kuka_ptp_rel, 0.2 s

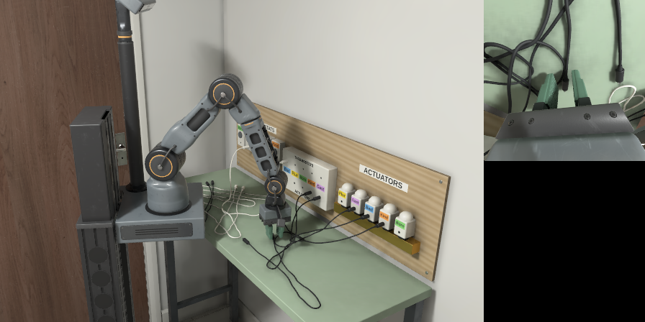R joints 14 34 124 5 23 -119, 415 -81 33, -1 3 -100, -98 -20 0, 27. Torso joints 576. Base. Camera 158 -1516 837, 10 93 -35, 99 -10 0

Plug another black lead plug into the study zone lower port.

PTP_REL {A1 0.12, A2 -0.17, A3 0.46, A4 0.18, A5 -0.39, A6 2.98}
